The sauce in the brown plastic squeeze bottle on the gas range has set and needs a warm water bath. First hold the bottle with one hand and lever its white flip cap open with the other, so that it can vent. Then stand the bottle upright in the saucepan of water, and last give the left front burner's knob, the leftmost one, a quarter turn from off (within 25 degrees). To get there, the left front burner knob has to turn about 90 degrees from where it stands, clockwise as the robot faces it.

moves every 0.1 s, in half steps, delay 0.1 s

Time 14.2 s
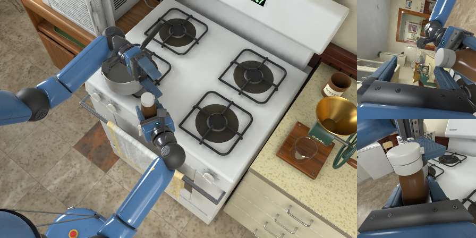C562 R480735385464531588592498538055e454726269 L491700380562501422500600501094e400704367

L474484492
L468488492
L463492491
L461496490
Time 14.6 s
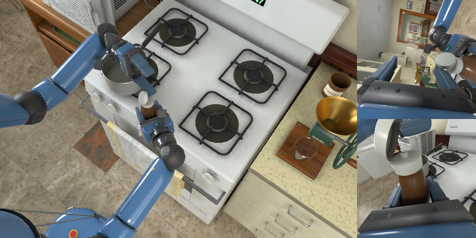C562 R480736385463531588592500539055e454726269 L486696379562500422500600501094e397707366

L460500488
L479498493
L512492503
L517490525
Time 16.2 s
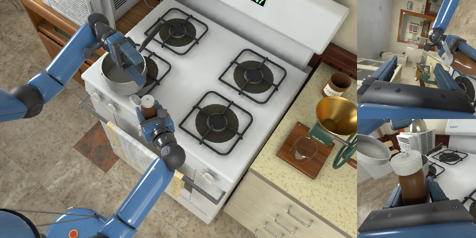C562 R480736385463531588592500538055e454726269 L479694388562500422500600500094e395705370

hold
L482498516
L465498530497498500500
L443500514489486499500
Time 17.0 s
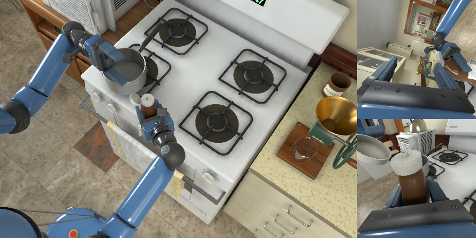C562 R480734386464531588593500538055e454726270 L463694389574488434501599484094e380717359

R472430562501512502500 L423500479426472502460
R464440581503514500500 L431512503420474501460
R460454592502514499500 L434524523414476501460
R457466594500514500500 L437536536413480499500
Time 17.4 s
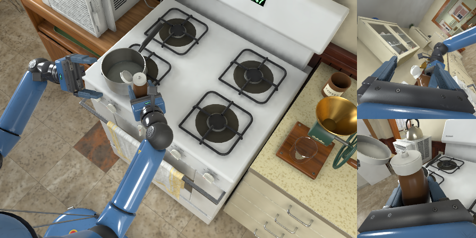C562 R474720398471531591595500530055e455725277 L446694383587464467508576436094e363727331

R455474596500514500500 L440550544414480496500
R454482594500512500500 L443566550415480492460
R454486594500512500500 L443580554417482491466
R455494596500514500500 L446594557417482488500
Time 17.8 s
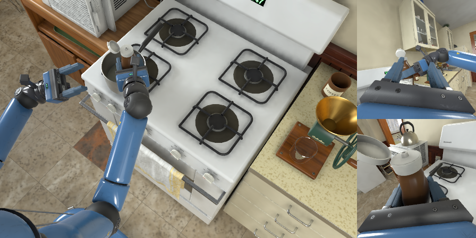C562 R464715420480531593598500521055e455720292 L433705394588453510521521404054e356727312

R459500593500514500500 L450600557422482487500
R466506577500510500500 L459588545436486489500
R475506555500508500500 L471566531455490492500
R487504525 L485536514476494496500
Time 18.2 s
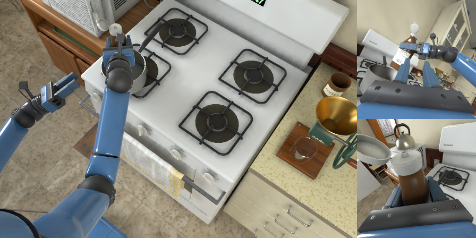C562 R455715440488530595599501512055e451712307 L422726405581462545532464412034e354726305

R495498504
hold
hold
hold
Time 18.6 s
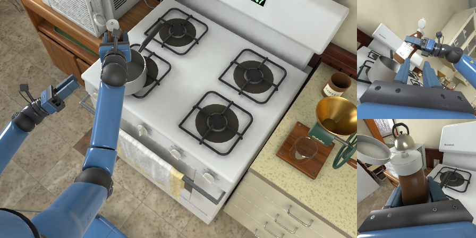C562 R453716444490531595599501510055e450711310 L420731407579465551533454418034e354726304

hold
R501498502 L498500501
R503498500 L498498501
hold
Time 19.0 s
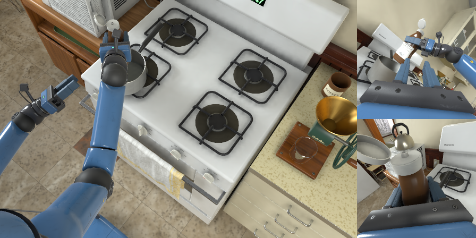C562 R453716444490531595599501510055e450710310 L420731407579465551533454418034e354726304

L499498498
hold
hold
R498512497
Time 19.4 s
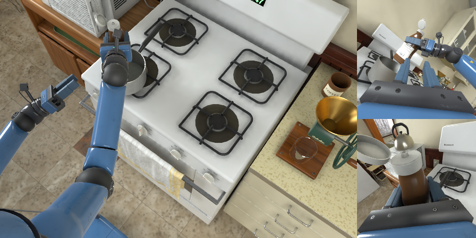C562 R454716444490531595599501510055e451710310 L420731408579465551533454418034e354726304

R498532497499500498500
R498558497
R499572498
R499580496
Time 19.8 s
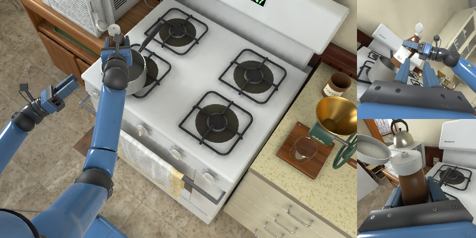C562 R453723444490531595599500510055e450711309 L420731408579465551533454418034e354726304

R499576496
R500562497
R499544498
R499526498
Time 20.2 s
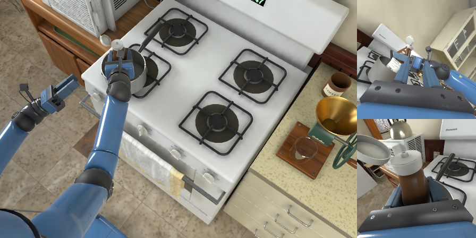C562 R453741444490531595599500510055e450711309 L420731408579465551533454418034e354726304

R500516497500498500531
hold
R500504497499500498500
hold
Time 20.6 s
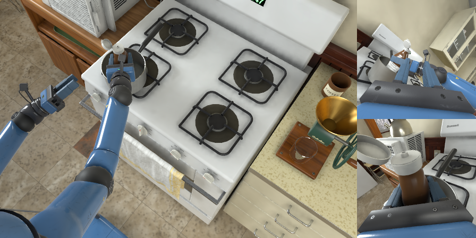C562 R453744444490530595599500511055e451710311 L420730407579465551533454417034e354726304

hold
hold
hold
hold
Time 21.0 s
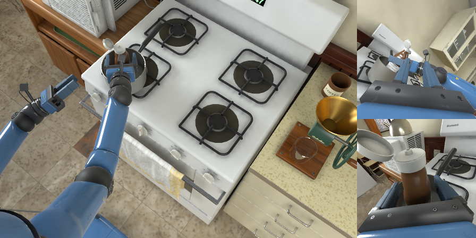C562 R453745444490531595599500510086e451710311 L420730408579465551533454417034e354726304

R501492482 L497520502490498497500
R505484461 L491546507478496494500
R506474437 L486578511464492493500
R507464418 L481604515453488491500
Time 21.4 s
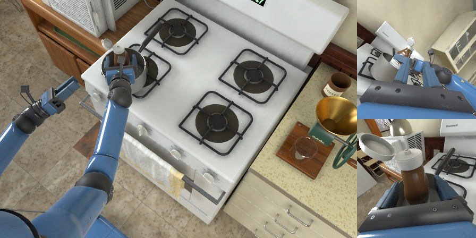C562 R454743440490531594599500510086e450713306 L419736409577468555533447422034e354726304

R509462407 L479616516447486488500
R509460407 L479618516445486487500
R508462410 L478622517445488487500
R507466418 L478622517446488489500
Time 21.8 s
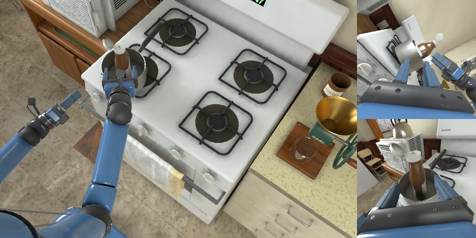C562 R456735420490531594599500510086e449723286 L414760412569486571533419452034e354726306

R506476442 L479620516446486489500
R503484465 L480614513447486491500
R501492484 L485592509459490494500
L489562506472494497500
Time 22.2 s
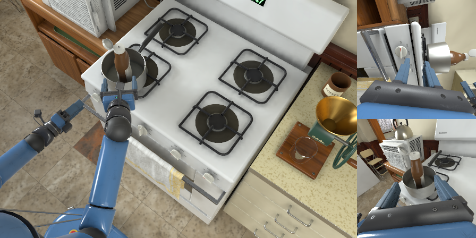C562 R457730407490531595599500510086e448726274 L410787415562511578528404491034e356727313

L495530504485496497500
hold
hold
hold
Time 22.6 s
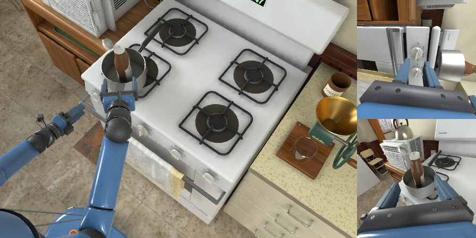C562 R457730406490531595599500510086e448726273 L408795416560519578525403505034e357727316

hold
L500500500
L504502505
L512502516
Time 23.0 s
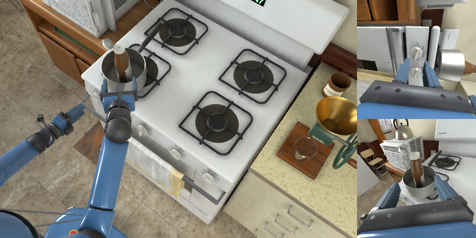C562 R457730406490531595599500510086e448726273 L408795416560519578525403505034e357727316

L523506533498500501500
L534510547
L541512552
L537510547
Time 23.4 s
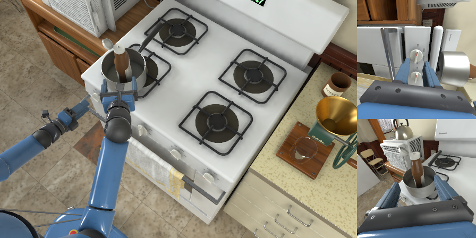C562 R457729406490531595599500510086e448726273 L413797423560520578525403505034e360728325

L527508535
L517506522
L509502511
hold
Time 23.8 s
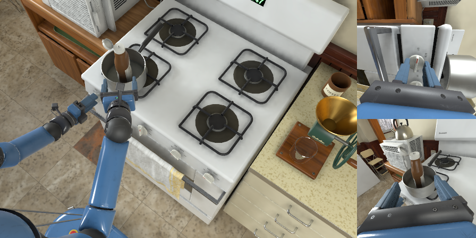C562 R457730406490531594599500510086e448726273 L420799431560520578525403505034e365726337

L500500500
hold
L500500500500500500466
hold
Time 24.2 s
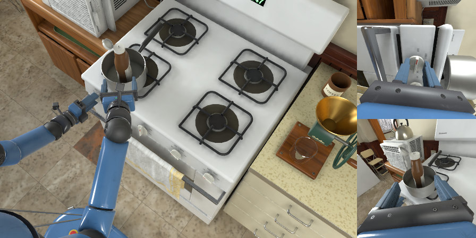C562 R457729406490531595599500510086e448726273 L420799432560520578526403505034e365726338

hold
hold
hold
hold
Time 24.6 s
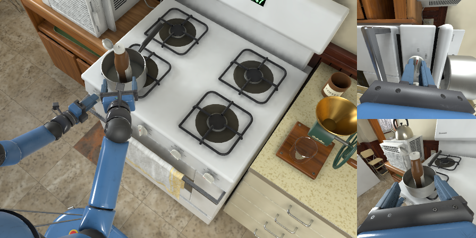C562 R457730406490531595599500510086e448726273 L420799432560520578526403505010e365726338

hold
hold
L501496502505502506500
L501496502517506522500
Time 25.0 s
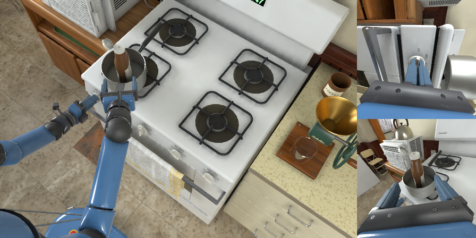C562 R457730406490531595599500510086e448726273 L420799431560520578526404505008e365726338

L501496502532512541500
L501496502547516560500
L501496502556520575500
L501498502560520580500
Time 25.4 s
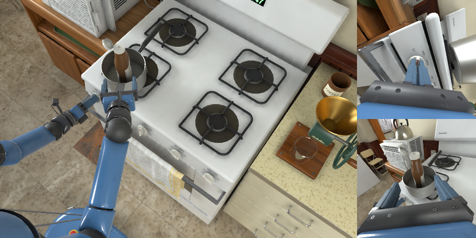C562 R457730406490531595599500510086e448726273 L420799431560520578558422476008e365726338

L501498502561520579500
L501498502560520580500
L501498502555520574500
L501498502547516560500
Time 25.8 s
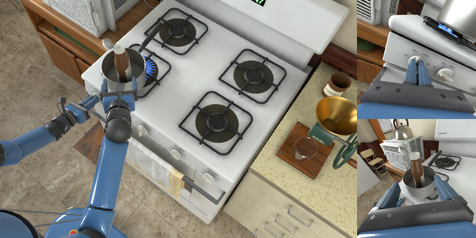C562 R457730406490531595599500510086e448726273 L420799431559520578580485443008e365726338

L501498502533510543500
L500498503517506522500
hold
hold
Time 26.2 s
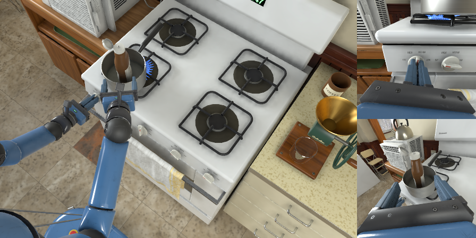C562 R457730406490531595599500510086e448726273 L420799431560520578576518437008e365726338

hold
L501498502500500500522
hold
hold
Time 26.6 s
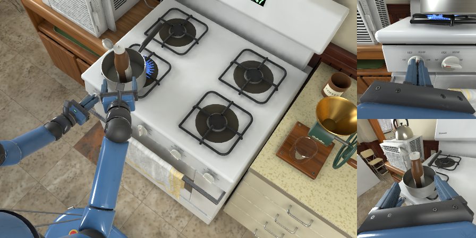C562 R457730406490531595599500511086e448726273 L420799431560520578576518437008e365726338

hold
hold
L499502498
L495500494
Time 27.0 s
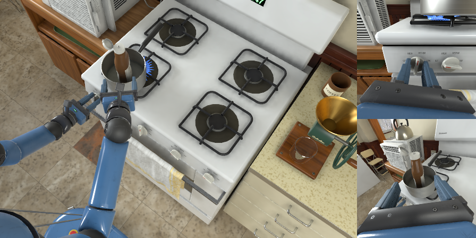C562 R457729406490531595599500511086e448726273 L420799432560520578576518437030e365726338

L486496483
L473492465
L458486446
L453484440
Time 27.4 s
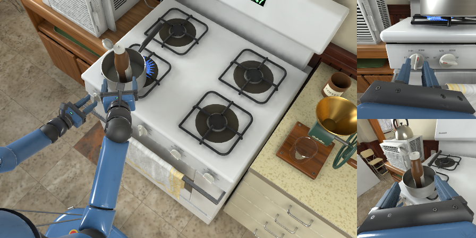C562 R457730406490531594599500511086e448726273 L416797426560520578576518437030e362727331

L463486450
L477492467
R501500502 L490496487
hold
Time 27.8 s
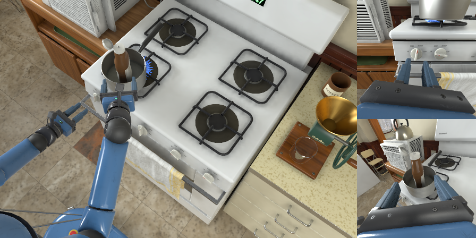C562 R457729406490531595599500510086e448726273 L409795417560520578576518437030e357727317

hold
hold
hold
hold
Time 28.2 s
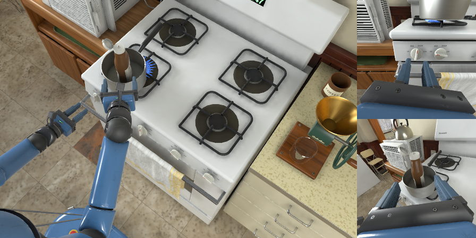C562 R457730406490531595599500510086e448726273 L409795417560520578576518437030e357727316

hold
hold
hold
hold
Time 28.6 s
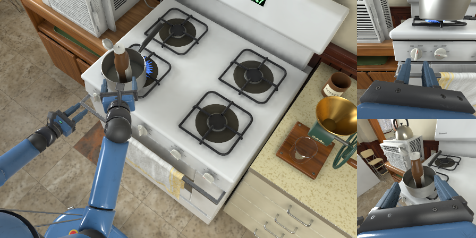C562 R457729406490531595599500510086e448726273 L409795417560520578576518437030e357727316

hold
hold
hold
hold
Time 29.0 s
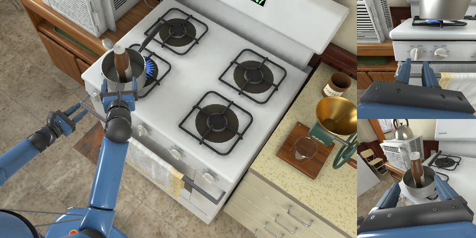C562 R457729406490531595599500510086e448726273 L409795417560520578576518437030e357727316

hold
hold
hold
hold
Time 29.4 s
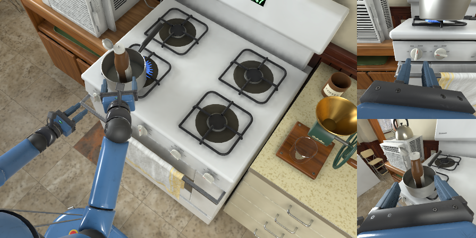C562 R457729406490531595599500510086e448726273 L409795417560520578576518437030e357727316

done
